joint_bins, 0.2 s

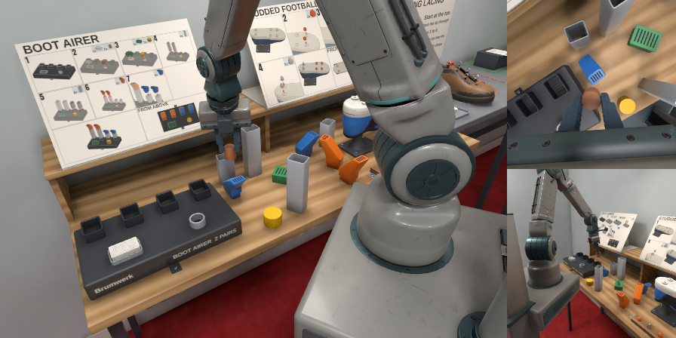R joints -22 23 -38 126 13 28 35, 479 -96 195, 10 -18 -98, -86 -51 0, 27. Torso joints 577. Base. Camera 80 495 603, 41 -72 -56, -88 -46 -5

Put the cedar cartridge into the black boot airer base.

108 132 132 129 127 125 144 30 128 128 128 128
